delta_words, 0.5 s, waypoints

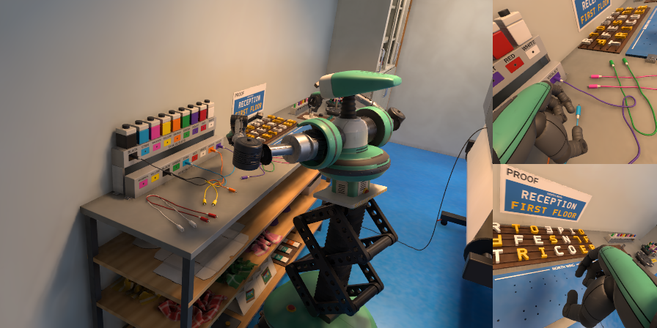R 401 529 2087, -25 96 10, -31 -17 93, 12, tips 17 28 107, 17 66 108, 6 43 75, -10 41 66, -22 39 60. L 43 635 1697, 32 93 21, 42 6 -91, 12, tips 17 -27 106, 17 -66 108, 7 -43 74, -10 -40 66, -22 -39 59. Base. Camera 756, 4 39 92, 100 -9 0

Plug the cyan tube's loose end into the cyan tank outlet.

R tipaway 0t500500500i500501500m500500499r500499500l500500500 L left 17 down 33 away 31 ccw 38 tipright 2t500500500i500500500m500500500r500499500l500500500 B500499500
